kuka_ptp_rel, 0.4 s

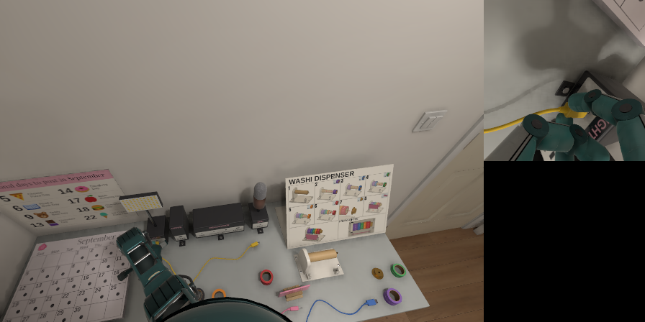R joints -34 27 49 3 -82 35, 510 239 38, 56 -2 -83, 83 -2 56, 21, tips 0 29 106, 12 7 150, -12 7 150. Torso joints 818. Base. Camera 108 -14 913, 67 -12 -74, -18 -98 0

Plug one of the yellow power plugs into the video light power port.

PTP_REL {A1 0.09, A2 0.06, A3 0.36, A4 -0.01, A5 -0.41, A6 -0.07}
GRIP(6.5)
SET_thumb({thumb_x 0.0, thumb_y -0.1, thumb_z -0.9})
